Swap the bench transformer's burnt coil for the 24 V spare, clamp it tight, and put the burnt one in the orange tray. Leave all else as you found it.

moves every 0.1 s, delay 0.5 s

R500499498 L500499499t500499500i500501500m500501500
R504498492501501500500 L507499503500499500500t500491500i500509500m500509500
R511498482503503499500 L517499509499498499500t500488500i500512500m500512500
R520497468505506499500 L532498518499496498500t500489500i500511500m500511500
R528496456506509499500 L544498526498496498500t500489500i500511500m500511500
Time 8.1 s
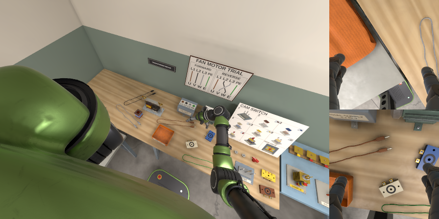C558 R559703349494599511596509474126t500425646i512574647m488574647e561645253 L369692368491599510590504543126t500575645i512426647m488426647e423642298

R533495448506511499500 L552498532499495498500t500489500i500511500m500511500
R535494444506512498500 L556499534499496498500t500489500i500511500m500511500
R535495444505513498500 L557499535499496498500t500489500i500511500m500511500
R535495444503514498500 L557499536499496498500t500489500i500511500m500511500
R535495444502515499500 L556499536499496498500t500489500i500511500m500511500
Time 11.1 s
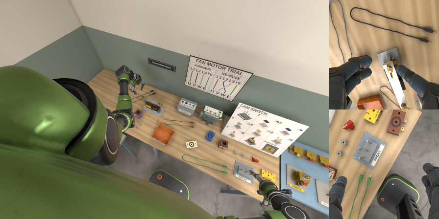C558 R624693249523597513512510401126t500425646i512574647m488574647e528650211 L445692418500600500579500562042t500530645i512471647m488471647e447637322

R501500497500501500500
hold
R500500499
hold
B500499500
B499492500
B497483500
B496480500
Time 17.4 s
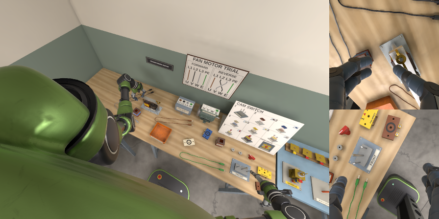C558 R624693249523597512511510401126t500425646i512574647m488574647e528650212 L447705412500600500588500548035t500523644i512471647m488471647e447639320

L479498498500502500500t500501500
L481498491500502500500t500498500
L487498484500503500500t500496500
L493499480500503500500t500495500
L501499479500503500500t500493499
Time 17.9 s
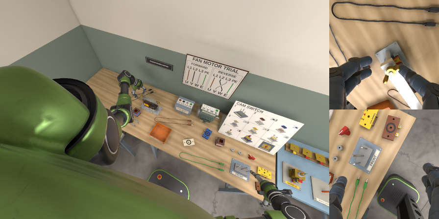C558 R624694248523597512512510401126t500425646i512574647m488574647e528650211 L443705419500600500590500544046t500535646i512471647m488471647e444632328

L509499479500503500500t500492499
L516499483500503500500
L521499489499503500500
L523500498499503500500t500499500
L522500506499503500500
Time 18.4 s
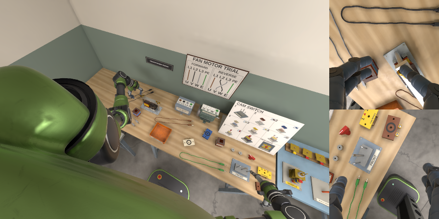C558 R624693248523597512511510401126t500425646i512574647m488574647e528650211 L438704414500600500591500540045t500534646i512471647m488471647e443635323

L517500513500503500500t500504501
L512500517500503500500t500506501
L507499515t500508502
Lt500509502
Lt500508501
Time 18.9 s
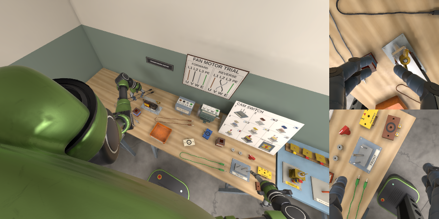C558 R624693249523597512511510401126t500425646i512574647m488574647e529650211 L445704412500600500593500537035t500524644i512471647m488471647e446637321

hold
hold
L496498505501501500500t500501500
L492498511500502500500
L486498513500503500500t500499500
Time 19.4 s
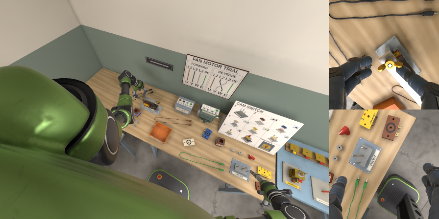C558 R624694249523597512512510401126t500425646i512574647m488574647e528650211 L448704416500600500594500534043t500531646i512471647m488471647e446634326

L482499510t500498500
L479500501500502500500t500497500
L479499493501502500500t500496500
L484499485501503500500t500495499
L489499480500503500500t500494499
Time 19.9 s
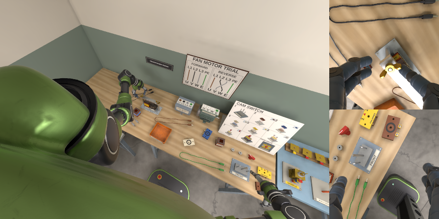C558 R624693249523597512511510401126t500425646i512574647m488574647e528650211 L446704419500600500595500532046t500534646i512471647m488471647e445630331

L498499478500503501500t500493499
L506499478499503501500
L514499482500503500500t500495499
L519499487499503500500
L522500495500503500500
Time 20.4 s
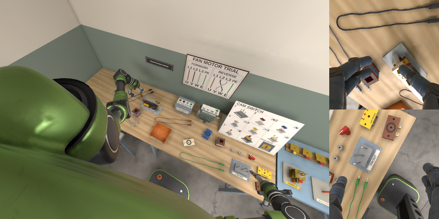C558 R624693248523597512511510401126t500425646i512574647m488574647e528650211 L438704417501600501596499529045t500533646i512471647m488471647e442630329

L523500502499503500500t500503501
L519500510500503500500t500505501
L515500516500503500500t500507502
L506500521500503500500t500510502
L498499522500503500500t500510502
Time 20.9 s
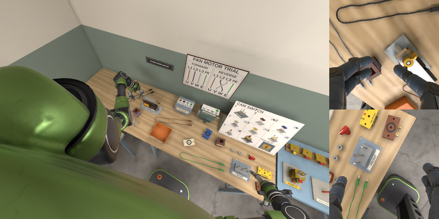C558 R624693248523597512511510401126t500425646i512574647m488574647e529650211 L443704412500600500597500525035t500524644i512471647m488471647e445635324

L489500519t500509501
L483499513501502500500
L479499504501502500500t500501500
L479498495500503500500t500498500
L483498487500503500500t500496500
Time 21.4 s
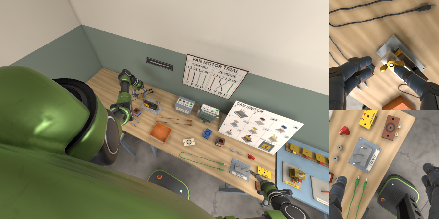C558 R624694249523597512512510401126t500425646i512574647m488574647e528650212 L447704418500600500598500521042t500531646i512471647m488471647e445629333

L488498482500503500500t500495500
L496499479500502500500t500493499
L504499478500503500500
L512499482
L517499487500503500500
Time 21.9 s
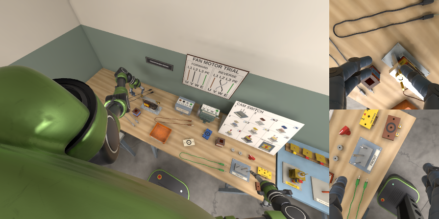C558 R624693248523597512511510401126t500425646i512574647m488574647e528650211 L439704420500600500599500517048t500537646i512471647m488471647e441624336

L520498495500503500500
L521499501500503500500
L518499509500503500500
L514499514
L506498519500502500500
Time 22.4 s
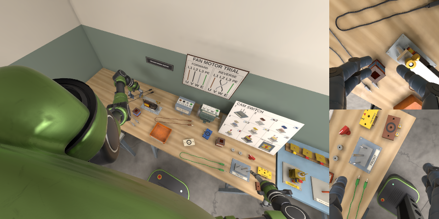C558 R624693249523597512511510401126t500425646i512574647m488574647e528650211 L440704413500600500599500513042t500530645i512471647m488471647e443632328

L498498519500502500500
L491498517500503500500
L487499513500503500500
L496499506
L508500499
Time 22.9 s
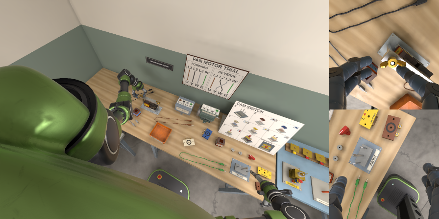C558 R624693249523597512512510401126t500425646i512574647m488574647e528650211 L447704417500600500600500509042t500530645i512471647m488471647e445629332

L518503489
L520504483
L515503484
hold
hold
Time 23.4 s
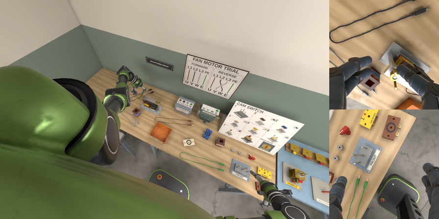C558 R624693248523597512512510401126t500425646i512574647m488574647e528650211 L445704422500600499600500506042t500530645i512471647m488471647e443619341

Lt500496500i500504500m500504500
Li500505500m500505500
Lt500495500i500505500m500505500
L500498498t500496500i500505500m500505500
Lt500496500i500505500m500505500
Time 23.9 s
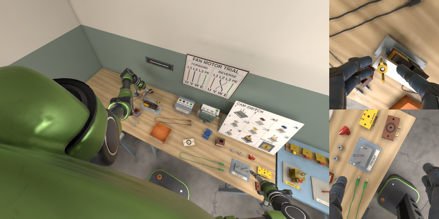C558 R624693249523597512511510401126t500425646i512574647m488574647e528650211 L450706418500600500600500506042t500530645i512471647m488471647e446627335

Lt500496500i500505500m500505500
Lt500496500i500505500m500505500
Lt500496500i500505500m500505500
Lt500496500i500505500m500505500
Lt500496500i500505500m500505500
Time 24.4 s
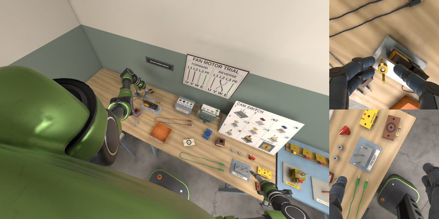C558 R624693248523597512511510401126t500425646i512574647m488574647e528650211 L450706418500600500600500506029t500524645i512478647m488478647e446627334

Lt500496500i500505500m500505500
Lt500496500i500505500m500505500
Lt500496500i500505500m500505500
Lt500500501i500501500m500501500
Lt500497499i500502499m500503499
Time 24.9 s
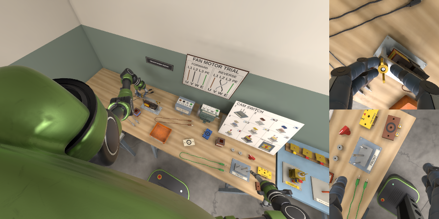C558 R624693248523597512511510401126t500425646i512574647m488574647e528650211 L450706418500600500600500506016t500518645i512485647m488485647e446627334

Lt500493497i500505498m500505498
Lt500491496i500506497m500507497
hold
Lt500492497i500507497m500508497
hold
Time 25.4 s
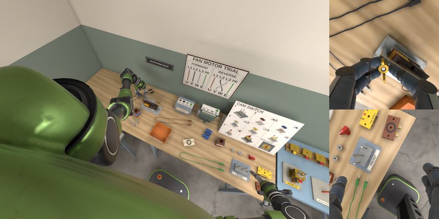C558 R624693248523597512511510401126t500425646i512574647m488574647e528650211 L450706418500600500600500506011t500516646i512488647m488488647e446627334

hold
hold
L500488498
L499478497
L494473492
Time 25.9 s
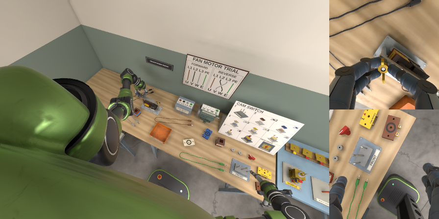C558 R624693248523597512511510401126t500425646i512574647m488574647e528650211 L450706418500600500600500506009t500514645i512489646m488488647e446627334

L488478484
L478489473
L470500464
L463512457
L461519455
L461525454
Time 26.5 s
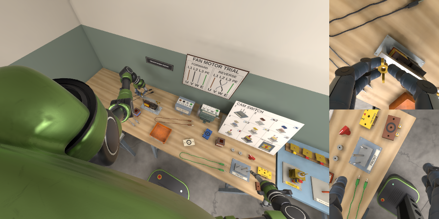C558 R624693248523597512511510401126t500425646i512574647m488574647e528650211 L450700417500600500600500506009t500514645i512489646m488488647e446629332

L461528455
L462531456
L463534457
L464536458
L466539459
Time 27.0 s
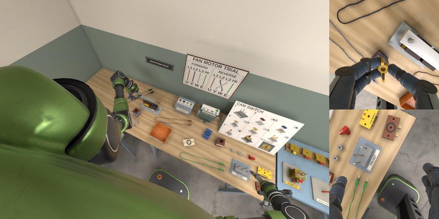C558 R624693248523597512511510401126t500425646i512574647m488574647e528650211 L435702401500600500600500506008t500514645i512489646m488488647e442640316

L467541462
L471544466
L477541474
L485537482
L492528490
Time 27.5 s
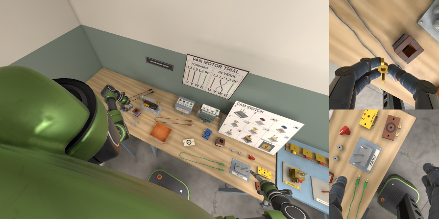C558 R624693249523597512512510401126t500425646i512574647m488574647e528650211 L419717383500600500600500506008t500514645i512489646m488488647e438645305

L497520494
L500510497
Lt500494498i500505499m500506498
L501500499t500498499i500502499m500502499
Lt500501500i500499500m500499500
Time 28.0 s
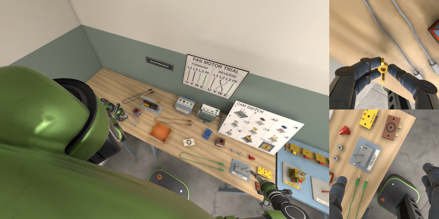C558 R624693249523597512512510401126t500425646i512574647m488574647e529650211 L408735371500600500600500506008t500514645i512489646m488488647e434644305

Lt500502500i500498500m500497500
Lt500503500i500496500m500496500
Lt500504500i500495500m500495500
Lt500508500i500491500m500491500
Lt500509500i500490500m500490500
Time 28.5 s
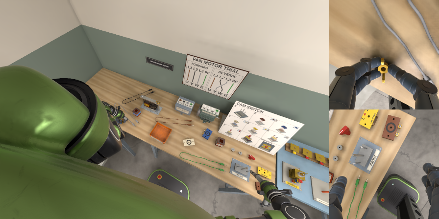C558 R624693249523597512511510401126t500425646i512574647m488574647e528650211 L408738371500600500600500506009t500515645i512489646m488488647e433643306

Lt500508501i500491501m500491501
Lt500506501i500493501m500494501
Lt500501500i500499500m500499500
Lt500495499i500504499m500504499
Lt500491498i500508499m500507499
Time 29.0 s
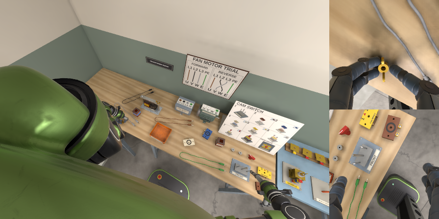C558 R624693249523597512511510401126t500425646i512574647m488574647e528650211 L408739371500600500600500506021t500520645i512483646m488482646e433643306

Lt500491498i500508499m500507499
Lm500506499
Lt500504502i500496501m500497501
hold
Lt500505502
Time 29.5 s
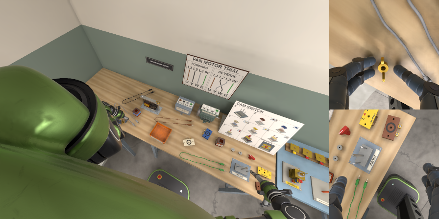C558 R624693249523597512511510401126t500425646i512574647m488574647e528650211 L408739371500600500600500506025t500522644i512480646m488480646e433643306

Lt500503501
Lt500503501
L500498499t500507501i500495501m500495501
L500489499t500513500i500491500m500491500
L501478499t500513500i500492500
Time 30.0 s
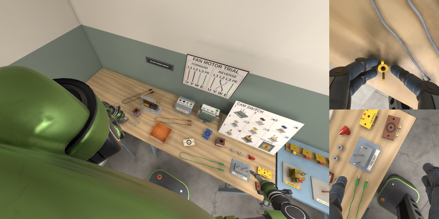C558 R624693249523597512511510401126t500425646i512574647m488574647e528650211 L408738371500600500600500506024t500521645i512480646m488480646e433643306

L508466502501497500500t500506500i500495500
L516460506501493500500t500499500m500498500
L529459511500490500500
L539459515500489500500
L547462518500489500500
L550465520500489500500
L552468522500489499500
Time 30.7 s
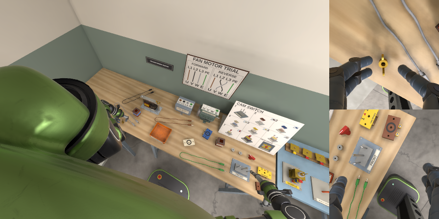C558 R624693249523597512511510401126t500425646i512574647m488574647e529650211 L409731371500600500600500508045t500533645i512471647m488471646e437646301

L553471522500488499500
L554472522501488499500
L555473522501489499500
L555475522501489500500
L555476523500489500500
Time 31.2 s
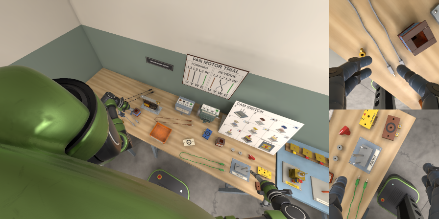C558 R624693249523597512511510401126t500425646i512574647m488574647e528650211 L427715379499600500597501524042t500530646i512471647m488471646e446649296

L556478523500488500500
L556480524500488499500
L555483523501487499500
L551487521501487499500
L540494516501488500500
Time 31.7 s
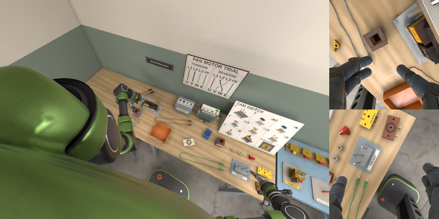C558 R624693249523597512511510401126t500425646i512574647m488574647e528650211 L448704388500600500592500539042t500530646i512471647m488471646e451649297

L527500510500491500500
L514503505500494500500
hold
hold
hold
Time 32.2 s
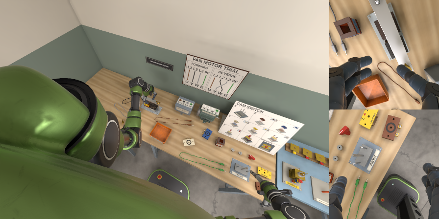C558 R624693249523597512511510401126t500425646i512574647m488574647e528650211 L473696399500600500582500557042t500530646i512471647m488471646e458647303

hold
L500509498
L501518498
L501523497
L499520498
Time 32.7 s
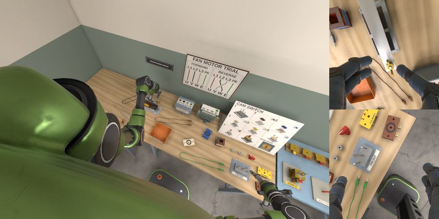C558 R624693249523597512511510401126t500425646i512574647m488574647e528650211 L479697401500600500578500562042t500530646i512471647m488471646e459647304

L495513496
L490506495
L488501492
L488499489
L491499486
L494499484
